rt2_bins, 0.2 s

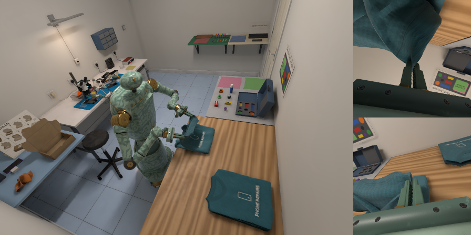R 505 -125 951, 95 21 -25, 20 -98 -7, 5. L 501 116 953, 94 -24 -24, 22 97 -7, 5. Base. Camera 863 -855 1884, -35 66 -67, 93 34 -14

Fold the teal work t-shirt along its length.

0 116 127 115 131 115 127 245 116 127 116 124 117 128 244 128 128 128
